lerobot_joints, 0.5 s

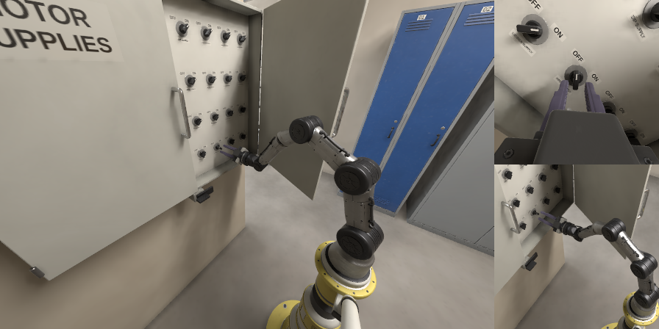R joints 15 20 38 85 -18 -54 -34, 657 -110 1056, 100 0 0, 0 -71 71, 25. Camera 57 430 1431, 55 -67 -51, -77 -63 0
{"j1.pos": 14.7, "j2.pos": 19.7, "j3.pos": 37.9, "j4.pos": 85.1, "j5.pos": -17.9, "j6.pos": -54.3, "j7.pos": -34.2, "grip.pos": 31}

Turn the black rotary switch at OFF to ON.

{"j1.pos": 13.7, "j2.pos": 24.7, "j3.pos": 35.4, "j4.pos": 79.2, "j5.pos": -17.5, "j6.pos": -50.8, "j7.pos": -33.7, "grip.pos": 31}
